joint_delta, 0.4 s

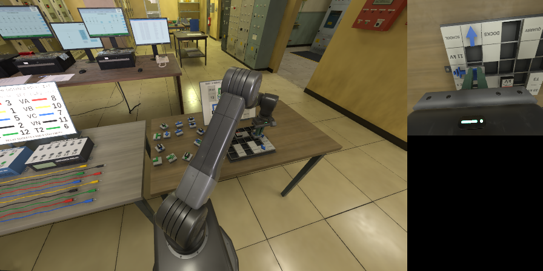R joints 49 56 56 0 68 132, 429 -532 878, -1 0 -100, 3 100 0, 9. Torso joints 422. Base. Head -16 43. Camera -89 -26 1469, 70 -20 -69, -28 -96 0

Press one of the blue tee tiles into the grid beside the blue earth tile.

R501505503503488493491 B500500500
